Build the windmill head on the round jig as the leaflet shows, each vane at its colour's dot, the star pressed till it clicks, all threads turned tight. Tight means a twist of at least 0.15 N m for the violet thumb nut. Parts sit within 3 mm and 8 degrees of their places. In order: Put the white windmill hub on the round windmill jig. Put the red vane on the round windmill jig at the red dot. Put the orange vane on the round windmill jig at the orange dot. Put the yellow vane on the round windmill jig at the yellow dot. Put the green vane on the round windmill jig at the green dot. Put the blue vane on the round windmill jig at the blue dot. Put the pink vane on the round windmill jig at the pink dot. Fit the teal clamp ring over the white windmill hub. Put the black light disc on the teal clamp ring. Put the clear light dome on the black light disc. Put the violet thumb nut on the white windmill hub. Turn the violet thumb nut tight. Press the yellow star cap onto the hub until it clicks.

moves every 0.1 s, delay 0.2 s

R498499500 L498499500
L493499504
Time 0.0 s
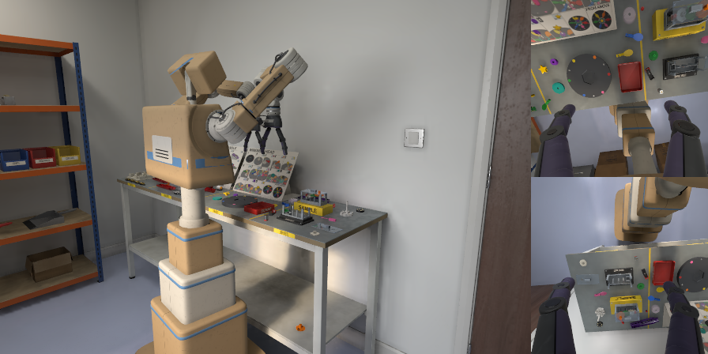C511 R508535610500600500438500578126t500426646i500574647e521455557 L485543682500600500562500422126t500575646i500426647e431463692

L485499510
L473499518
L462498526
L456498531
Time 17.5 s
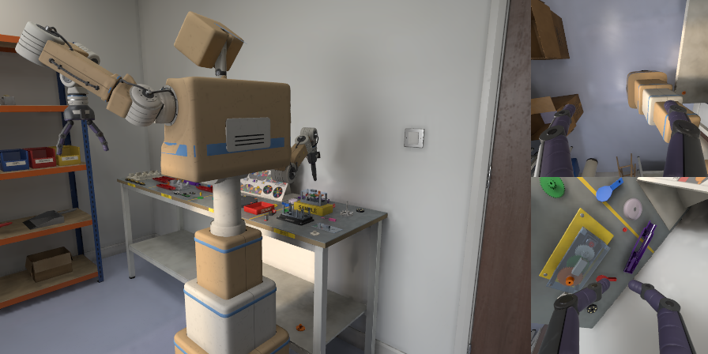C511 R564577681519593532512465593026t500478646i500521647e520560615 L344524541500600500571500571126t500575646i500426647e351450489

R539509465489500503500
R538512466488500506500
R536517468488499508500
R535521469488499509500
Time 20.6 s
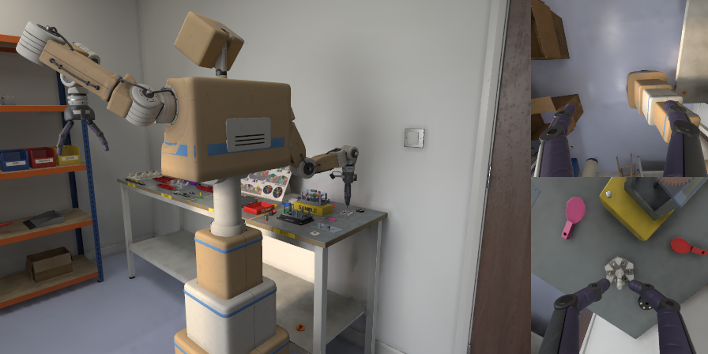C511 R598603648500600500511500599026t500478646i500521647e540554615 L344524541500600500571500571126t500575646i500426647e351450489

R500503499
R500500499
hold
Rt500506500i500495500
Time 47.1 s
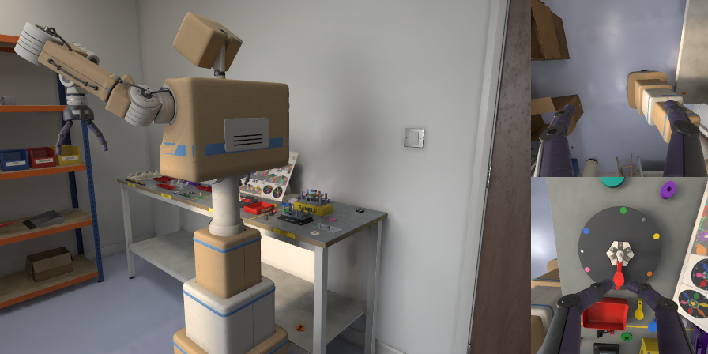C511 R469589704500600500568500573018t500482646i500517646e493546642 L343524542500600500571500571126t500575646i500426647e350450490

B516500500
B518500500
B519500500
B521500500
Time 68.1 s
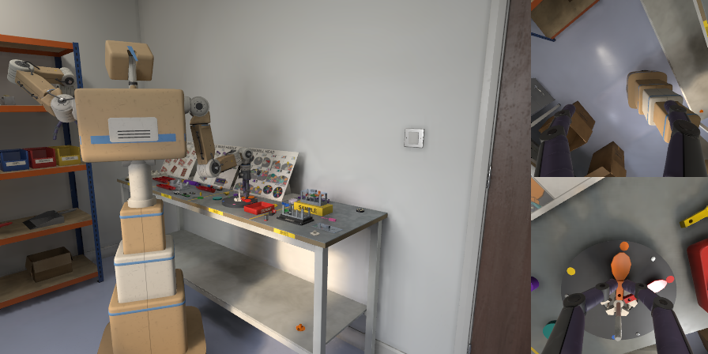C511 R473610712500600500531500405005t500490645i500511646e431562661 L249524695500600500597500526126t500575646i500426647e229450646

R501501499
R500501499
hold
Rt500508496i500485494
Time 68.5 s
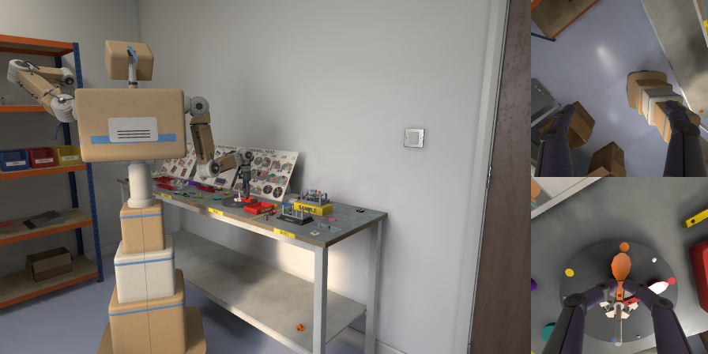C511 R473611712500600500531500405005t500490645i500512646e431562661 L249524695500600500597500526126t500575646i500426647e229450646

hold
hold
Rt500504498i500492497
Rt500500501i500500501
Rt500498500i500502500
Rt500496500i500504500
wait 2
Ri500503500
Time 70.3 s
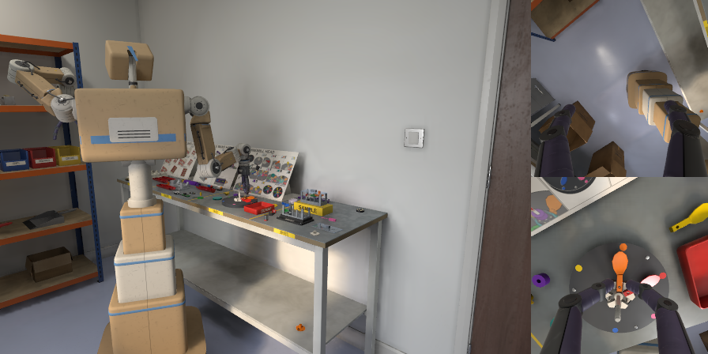C511 R473603712505600503531502405016t500484646i500517646e432562657 L249524695500600500596500526126t500575646i500426647e229450646

R528482490505522495500
R539493487503530498500
R547499485501536502500
R551500483499539506500
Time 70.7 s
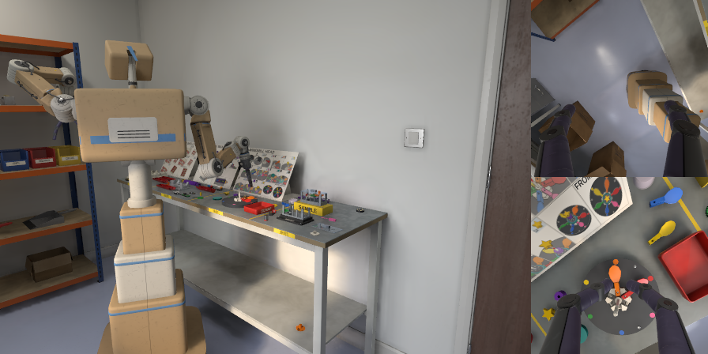C511 R481592709519597511509510401019t500482646i500517646e435561651 L249524695500600500597500526126t500575646i500426647e229450646

R548499482497538508500
R540499481495534509500e531490522
R530503481494528510500e515494528
R518510481494520511500e502498531
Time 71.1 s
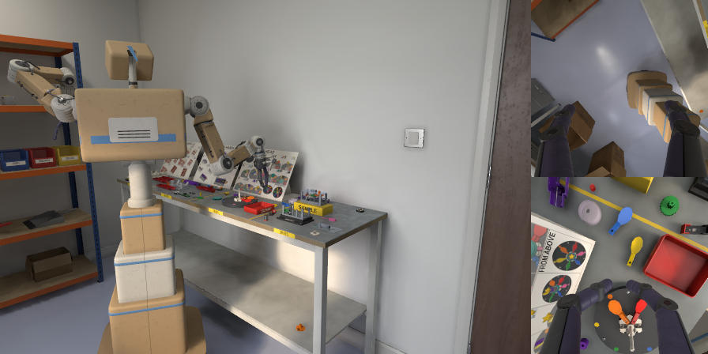C511 R501592701514599500456506410019t500482646i500517646e447558657 L249524695500600500597500526126t500575646i500426647e229450646

R507518485494512512500e499498528
R500524490494505512500e505496518
R498523495495501510500
R498517497497500505500
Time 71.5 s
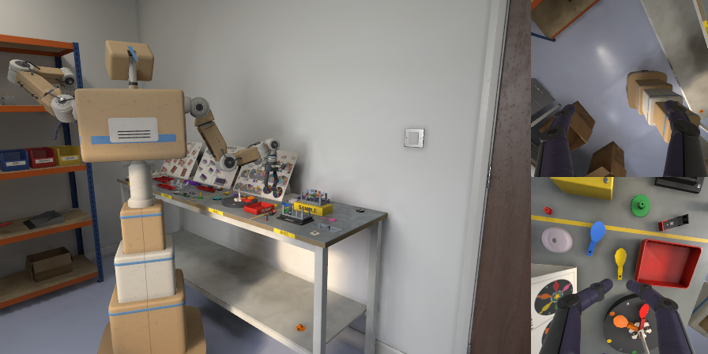C511 R507596695497600491435492424019t500482646i500517646e451556669 L249524695500600500597500526126t500575646i500426647e229450646

R499510498
R499504498
hold
hold
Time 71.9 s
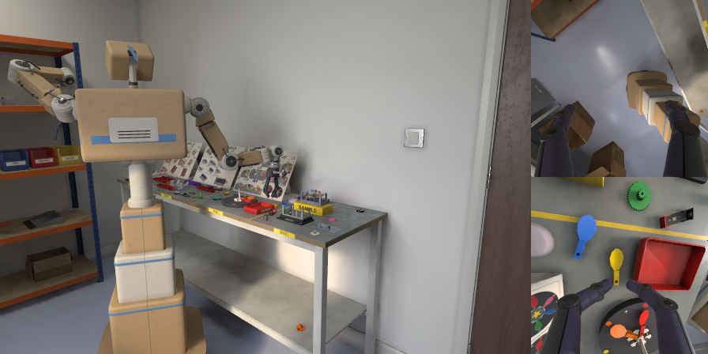C511 R506605694488598487436482425019t500482646i500517646e453555671 L249524695500600500596500526126t500575646i500426647e229450646

hold
R500500499501500497500
R499502498503500492500
R498503498504499490500
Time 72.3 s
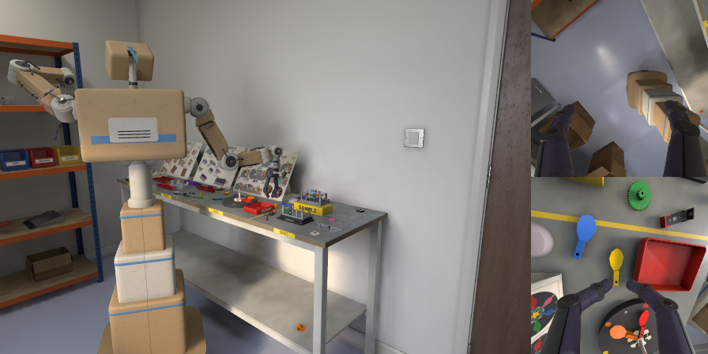C511 R506605694489598487436483425019t500482646i500517646e453555671 L249524695500600500596500526126t500575646i500426647e229450646

R498503498502499495500
R499504499500500501500
R500505499499500504500
R500505499499500504500
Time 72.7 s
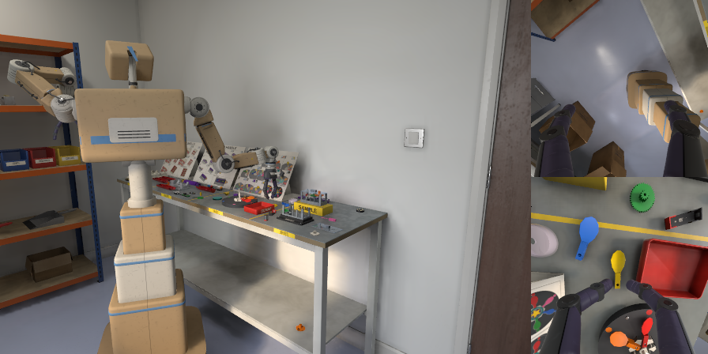C511 R506606693498599490435491424019t500482646i500517646e448557668 L249524695500600500596500526126t500575646i500426647e229450646

R500505499499500503500
R500504499499500503500
R500504499
R500504499499500502500
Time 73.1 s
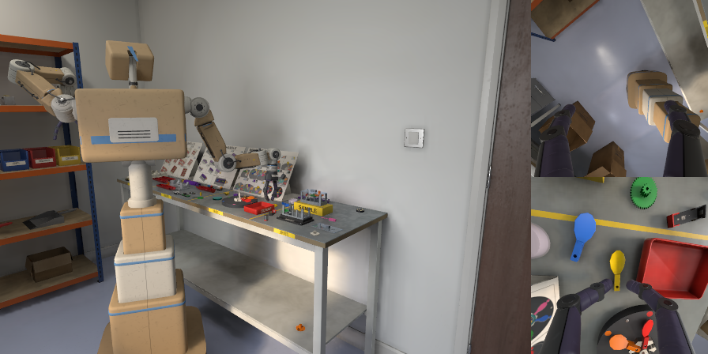C511 R506609693492599488436486425019t500482646i500517646e450556669 L249524695500600500597500526126t500575646i500426647e229450646

R500505499499500502500
R500505499499500502500
R500505499
R500504499
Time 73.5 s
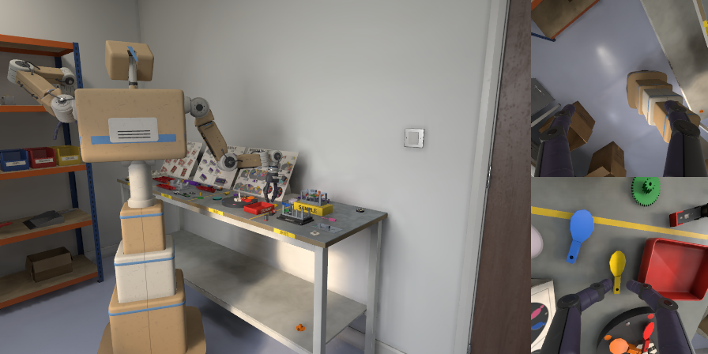C511 R506612693489599487436483425019t500482646i500517646e452556670 L249524695500600500597500526126t500575646i500426647e229450646

R500504499
R499504499
R500503499
hold
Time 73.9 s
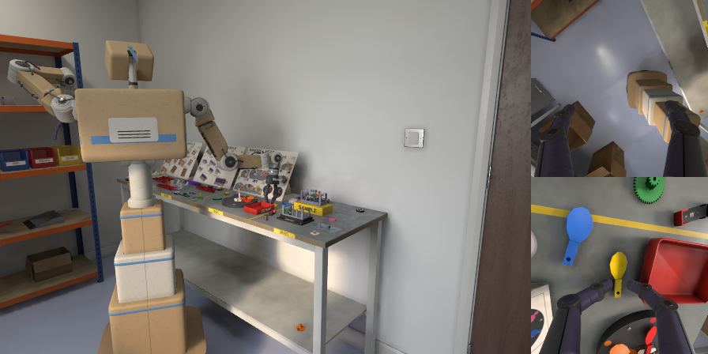C511 R506614693489598486436482425019t500482646i500517646e452555670 L249524695500600500596500526126t500575646i500426647e229450646

R500500499
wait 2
Rt500502500i500497500
Rt500504500i500495500
hold
Rt500504500i500495500
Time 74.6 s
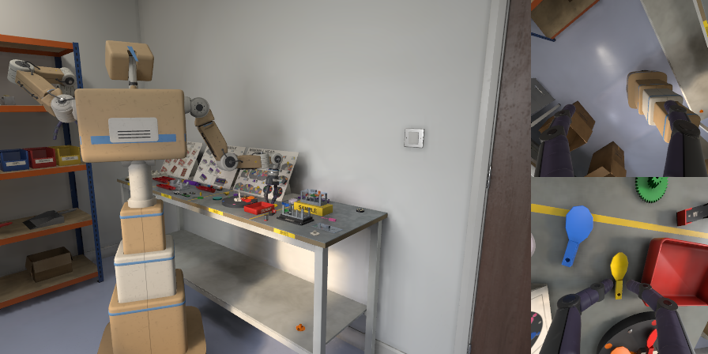C511 R506615693489598487436482425018t500483646i500517646e452555671 L249524695500600500597500526126t500575646i500426647e229450646

Rt500504500i500495500
Rt500504500i500495500
Rt500501500i500498499
Rt500504498i500492496
Rt500508496i500486493
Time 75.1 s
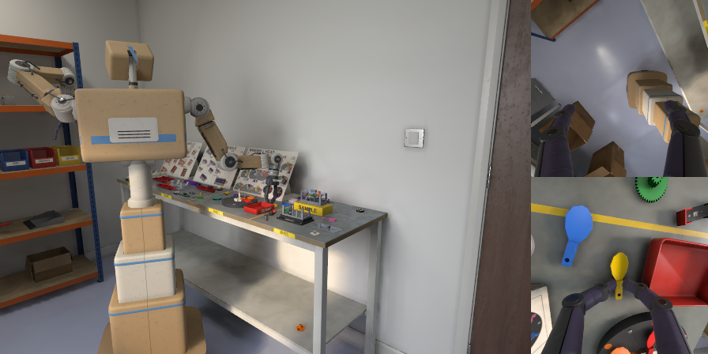C511 R506615693489598487436482425007t500488646i500512647e452555670 L249524695500600500596500526126t500575646i500426647e229450646

Rt500510495i500485492
Ri500485494
Ri500485494
hold
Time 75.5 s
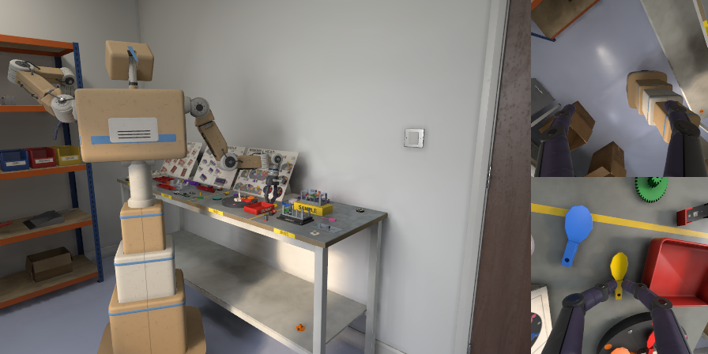C511 R506615693489598486436482425005t500489645i500510646e452555670 L249524695500600500597500526126t500575646i500426647e229450646

hold
R500496499
R500492499
R501484500501500498500
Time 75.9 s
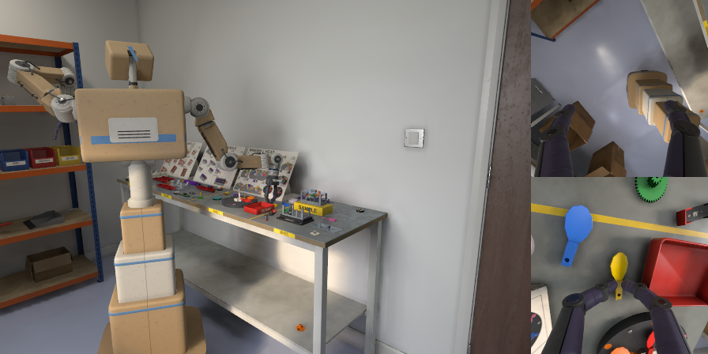C511 R506615693489598486436482425005t500489645i500510646e452555670 L249524695500600500597500526126t500575646i500426647e229450646

R501475502503500494500
R501465504506498487500
R500459506509496481500
R494461508508488481500t500506498i500490495
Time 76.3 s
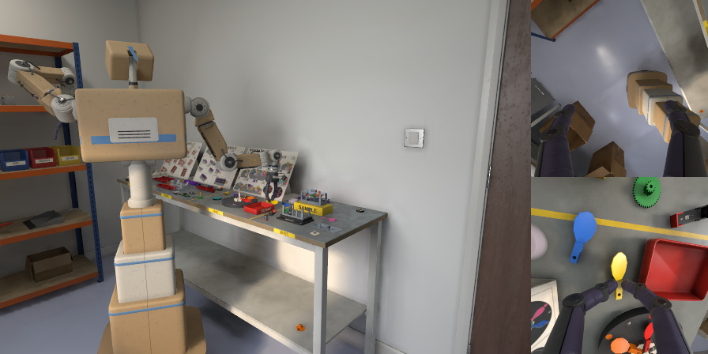C511 R507609694493599488436486425000t500491644i500507645e451556669 L249524695500600500596500526126t500575646i500426647e229450646

R488470509505481486500t500499502i500500502e480507485
R490483507502484493500
Rt500501502i500499502
Rt500503501
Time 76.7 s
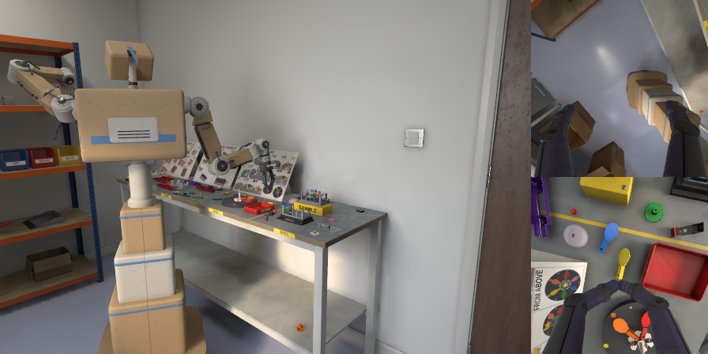C511 R505594697518598499448509415000t500492644i500505645e442560663 L249524695500600500596500526126t500575646i500426647e229450646

R501499499500500500500t500504500
Rt500504498i500493497
Rt500504498
hold
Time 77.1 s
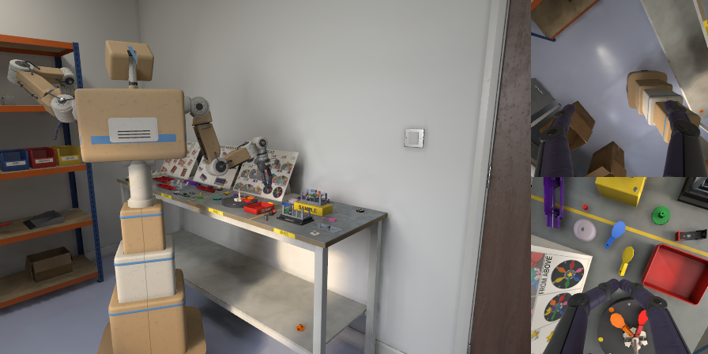C511 R504593698520598501453510412000t500492647i500506648e441560662 L249524695500600500597500526126t500575646i500426647e229450646

hold
R498496499502500497500
R496493498504500494500
R494490497504502496500t500503498
R496489496504505500500i500494497
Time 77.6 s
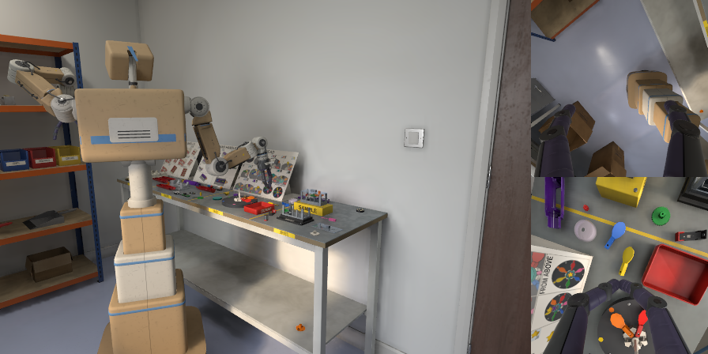C511 R504593698520598501453510412000t500493646i500505647e440560662 L249524695500600500596500526126t500575646i500426647e229450646

R502495494505511503500t500499499i500499498
R508505493505515506500t500493500i500507500
R513517493503516510500t500490500i500513500
R514526494499514514500t500491501
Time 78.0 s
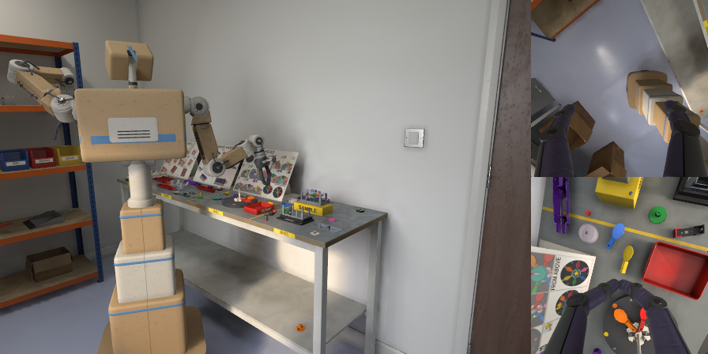C511 R503589697524597506447518417000t500492646i500505647e437561661 L249524695500600500596500526126t500575646i500426647e229450646

R511529496496510515500
R505526498495504513500t500498500
R501519499497501508500i500501500
R500511499
